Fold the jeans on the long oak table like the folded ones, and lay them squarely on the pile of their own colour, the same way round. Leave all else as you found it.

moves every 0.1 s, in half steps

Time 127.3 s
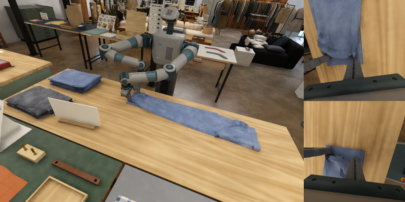C538 R484695528491596474535528589003e411615570 L469696502511596526465528411003e544624507

R502492502 L502492498498500502500
R499486506 L502486498
R497480508502500500500 L500482496
R497478510 L498478496
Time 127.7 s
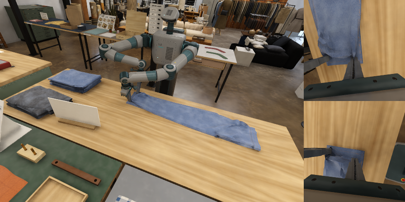C538 R483693529490596474535528589003e411614570 L469695501510596525465527411003e544623506

R497476512 L498476496
R495478514 L496476496
R494480518498500502500 L495478493
R494484522 L491480491502498500500
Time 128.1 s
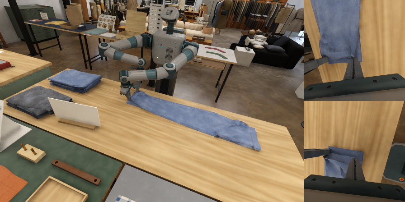C538 R482690530490596474535528589003e409612571 L468691500510596526465528411003e543621507

R493488525498500502500 L489482487502500498500
R495492528498500502500 L487484485502500498500
R497496530 L486488483
R499498530502498500500 L488490483498500500504
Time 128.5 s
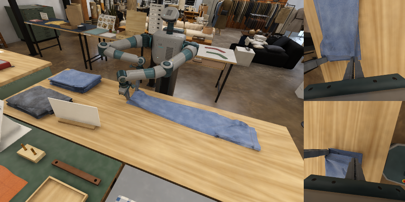C538 R480688532488595470535532588003e408611573 L465689500512595529466532411005e537619511

R503500530 L492490481498502502504
R505500527504498498500 L496492482496502502504
R508502525
L501496488494500501504
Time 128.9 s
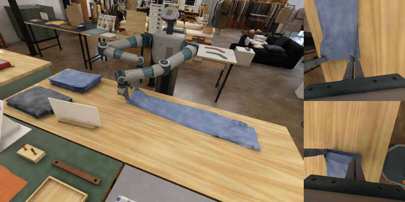C538 R479688534488594469535534587003e407612574 L464689499512594531466533412005e533618514

hold
R508502517
hold
L503496486496502504500
hold
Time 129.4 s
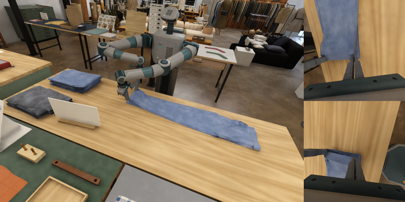C538 R479688534487594468535534587003e407612574 L464689499512594531466533412004e533618514

hold
hold
R508506517510498497500 L504500484492502503500
R508510517512496497500e498496502 L506504484490502503500
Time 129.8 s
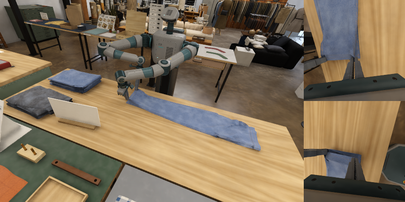C538 R479688534488594469535534587003e407612574 L464689499512594531466533412004e534618514

R508516517515496495500e498498504 L508508483487502505500
R508520517515496495500e498500504 L510512481485500505500
R509524515515498495500 L510516481485500507500
R508526517515498495500 L510518483
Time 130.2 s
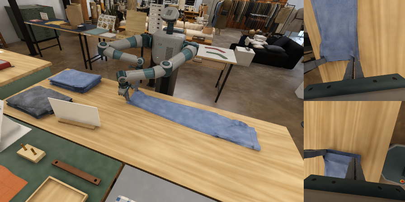C538 R479690534489596472534530589003e407612575 L465691498511596527465529411004e538620511

R508522517515498495500 L508516483487502505500
R508518517 L506512482
L504506484
hold
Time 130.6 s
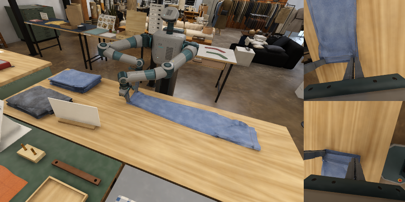C538 R479693534491596475535526590003e407613575 L466694498510596524465526410004e540621509

hold
R506504517508500499500
hold
R508502517
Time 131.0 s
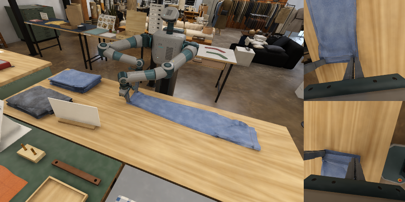C538 R479694534490597476535526590003e407613575 L466694498510597524465526410004e540621509

hold
R508500519508498499540 L502496484492500503540
R508500519508498497540 L502494484492500503540
R508498519508498497540 L502492482490500503540
R503492506506500497516 L501492494492502503515
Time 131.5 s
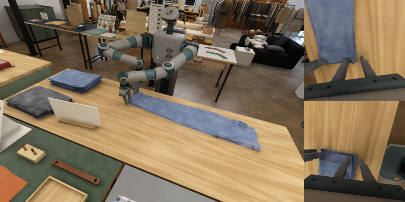C538 R480694536492597479535523591046e407613575 L465694496508597521465523409047e541621508

R503492506506500499500 L501492494
L500492496496500502500
R504494504 L502494498496500502500
R504496502502500500500
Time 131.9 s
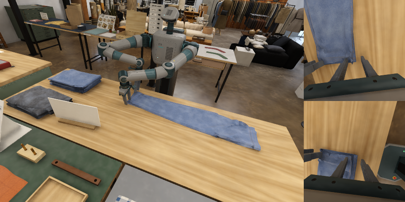C538 R480693536492598481535520592052e407612575 L465693495508598518464520409052e542620508

hold
hold
hold
R502502500 L502500502
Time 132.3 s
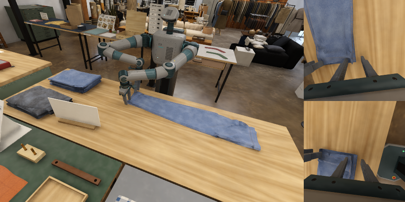C538 R481693537493598482535520592052e407612574 L465693495507598517464519409052e542620507

R500504498502500498500 L504504504
R501510494 L505510507498500502500
R501512492502502498500 L505514509
R501516490504502498500 L505516509498500502500
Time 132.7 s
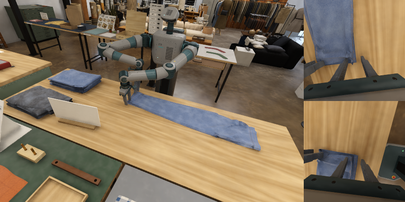C538 R480695535493598483535518592052e407613575 L465695495507598517464518408052e543621507

R501516490 L507514509498500502500
R501514492504500498500 L507512509498500502500
R503510494502500498500 L505510509498500502500
L503506506
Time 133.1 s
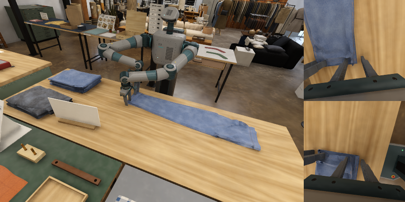C538 R480697534494599485536516592052e407614574 L466697497506599515464516408052e545622506

R502502500
hold
hold
R500500498498500500497 L504500504500500500497
R500500496498500502500 L505500507502500500500
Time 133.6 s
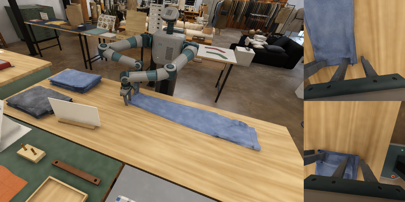C538 R480697534495599485536516592049e407615575 L466697497506599515464516408052e545623506

R501500494498500502497 L505500509
R501500494496500502500 L505500509504500498497
R501500494496500502497
L505500507504500498497
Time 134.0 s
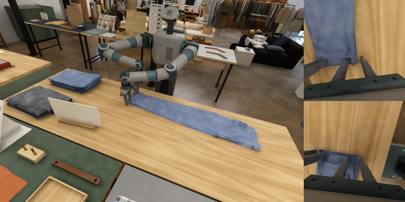C538 R480697533494599484536517592043e407615575 L466697497506599516464517408047e545623506

R500500496496500502497 L505500509
R500500496496500502500 L505500507504498498497
R500500496496500502497 L505500507504498498500
R499500494496500502500 L505500507504500498497
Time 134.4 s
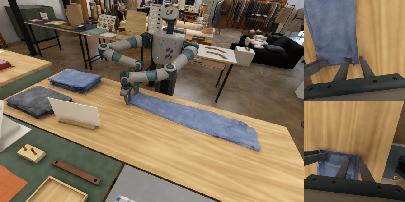C538 R480697532493598483536519591038e407615575 L466697498507598518464519408042e545623506

R500500496496500502497 L505500507504500498500
R499500494496500502500 L503500506504500498497
R500500496496500502497 L503500506504500498500
R501500494494500501500 L503500506504500498497
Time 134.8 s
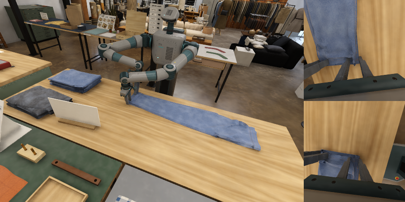C538 R479697532493598481536520591032e407615575 L467697499508598519465521409036e544623506

R500500496496500502497 L505500509506500499500
R500500496496500502500 L505500507506500499497
R500500496496500502497 L505500507
R498500496494500501500 L505500507504500498497
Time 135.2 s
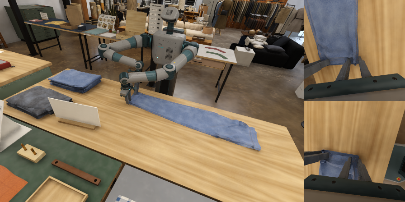C538 R479697531492597479536522591027e407615575 L467697499508597522465523409031e543623507

R500500496494500501497 L505500509504500498500
R499500494 L505500507504500498497
R500500496496500504497 L503500506504500498500
R499502494496500504500 L504500504504500498497
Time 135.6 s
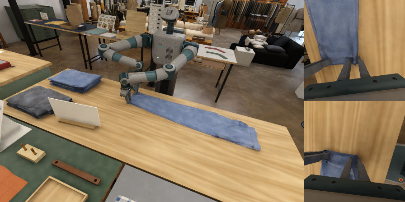C538 R479697530491597476536525590021e407616575 L467697500509597524465525410026e543624508

R500500496496500502497 L503502506506500499500
R500502496496500502500 L505500507504500498497
R500500496496500502497 L505502507504500498500
L504500504502500500497
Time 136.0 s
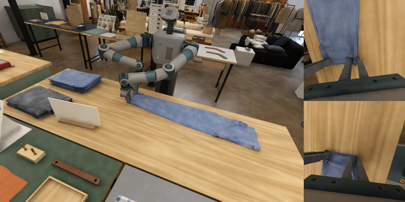C538 R479697530490596475535527590016e407616575 L467697501510596526465528411020e542624508

R502500498498500502497 L504502504502500500500
R502500498498500500500 L504500504502500500497
R502500500498500500497
L502500502500500500497
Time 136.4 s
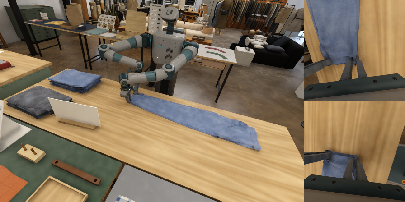C538 R479697530490596474535528589012e407617575 L468697501510596527465529411015e542624508

R502500502500500500497
L502500502500500500497
hold
R502500500 L502498502500500500497
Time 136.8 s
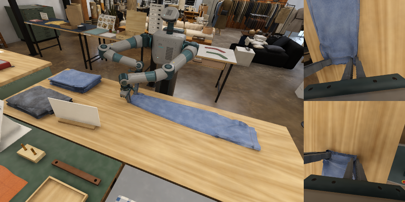C538 R479697530490596474535528589010e407617575 L468697501511596527465529411010e542624509

R502500500500500500497
L504498500500500502497
hold
hold
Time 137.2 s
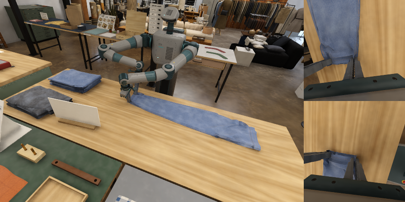C538 R479697530490596473535528589008e407616575 L468697501510596527465529411003e542624508

R502502502500500500497
R502502502500500500504 L502500500500498500497
R502502502502500500504
hold
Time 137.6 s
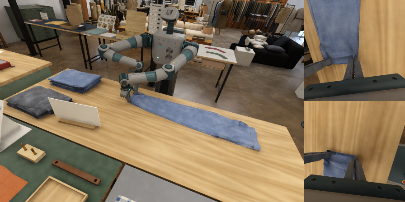C538 R478697530490596473535529589006e407616575 L468697501510596528465529411003e542624508

L502500498498500500504
hold
R504504502500500500500
hold
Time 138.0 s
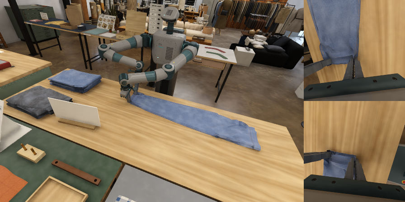C538 R478697529490596473535528589006e407616575 L468697501510596527465529411003e542624508

hold
hold
R504502502500500500500 L502498496498500502540
R504500504496500502500 L501496494494500501540
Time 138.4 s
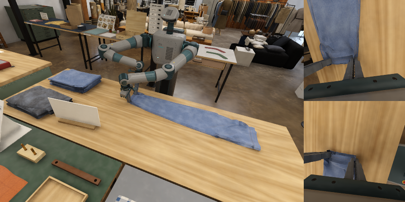C538 R478697529490596473535529589006e407616575 L468697501510596527465529411009e542624508

R503500506494500503500 L501492492490500503537
R503500506489500505500e500504498 L500494484487500505500
R502498504487500505500 L499490486485500507500
R505494507485500507500 L501482490483500506500
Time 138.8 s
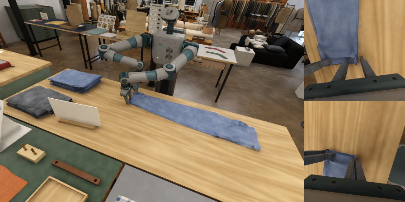C538 R479697530488594468534534587005e408617574 L467696499508597521465523409046e544623506

R505494511483500506500 L502478498483500508500
R507492511483500506500 L504478504483500506500
R505492509483500506500 L505480507485500507500
R505492507485500507500 L505480511487500505500
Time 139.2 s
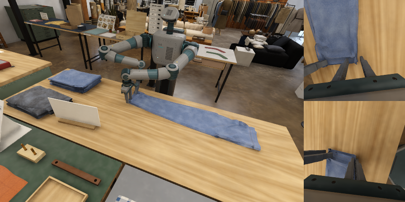C538 R479696531485590459533544584005e408620574 L467693499504599512464512408046e549620503

R503494506487500505500 L505484509489500505500
R504494504492500503500 L505486509492500503500
hold
R504496502498500502500 L504494504
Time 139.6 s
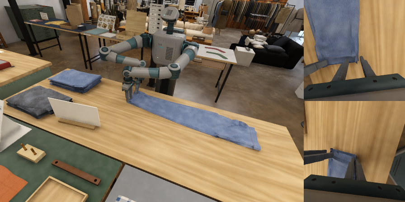C538 R479695532483587455532549581005e409621573 L468691500502600506464507407046e551619501

hold
hold
hold
L504502504
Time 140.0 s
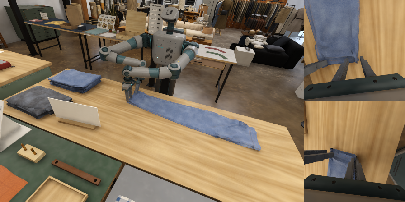C538 R480695532482587454532549581005e409622573 L468691501502600506464507407046e551619501

L504508504
L505514507
L505518509
L507522509
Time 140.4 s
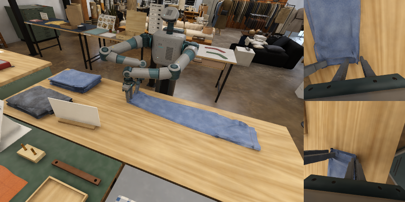C538 R480695532482587454532549581005e409622573 L468693502502600506464507407046e551620501

L507522511502500500500
L505520509
L505514507
L504508504
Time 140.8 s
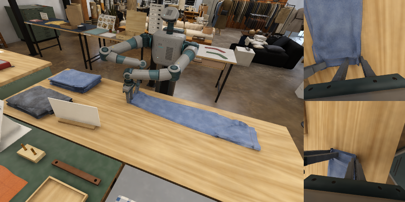C538 R480695532482587454532549581005e409622573 L469697503502600507464507407046e552622501

hold
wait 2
L504502500
L504504502
L504506502
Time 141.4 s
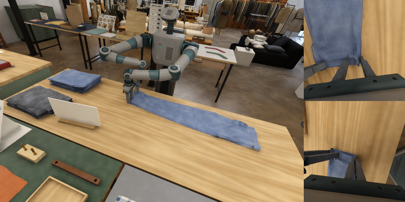C538 R480695532482587454532549581005e409622573 L469697503502600507464507407046e552623501

L502508502
L502510502
hold
L504508502
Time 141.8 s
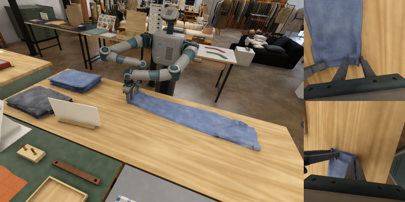C538 R480695532482587454532549581005e409622573 L469698503502600507464508407046e552623501

hold
hold
L504508502500500500497
L504506504
L504506504500500500497
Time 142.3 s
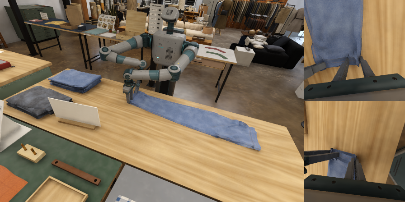C538 R480695532482587454532549581005e409622573 L469698503503600508464508407041e552623501

L505504507
L505504507502500498497
L505506507
L504506504502500498497
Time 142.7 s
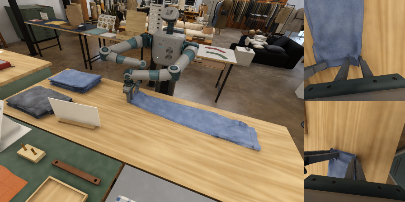C538 R480695532482587454532549581005e409622573 L469698504503600509464509407035e552623502

L505504507
L505504507502500500497
L505504507504500498500
L504506504504500498497
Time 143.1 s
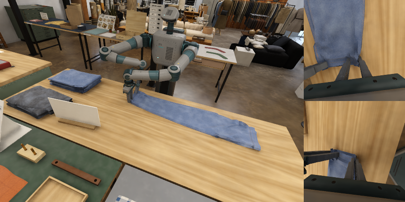C538 R480695532482587454532549581005e409622573 L469698504504599511464511408030e552624502

L503504506
L503504506502500498497
L505504507504500498500
L505506507504500498497
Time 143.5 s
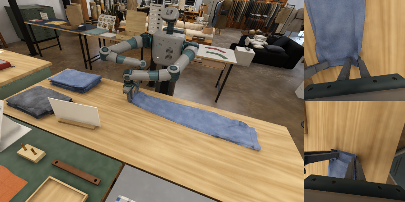C538 R480695532482587454532549581005e409622573 L470698505505599513464514408025e551624502

L505504507504500498500
L503504506504500498497
L503504506504500498500
L503504506504500498497
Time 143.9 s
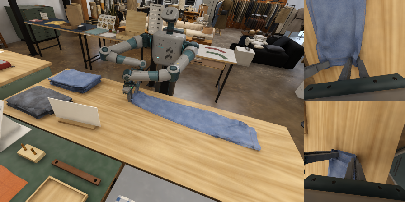C538 R480695532482587454532549581005e409622573 L470698506506599515464516408020e551624502

L503504506504500498500
L503504506504500498497
hold
L504504504502500500497
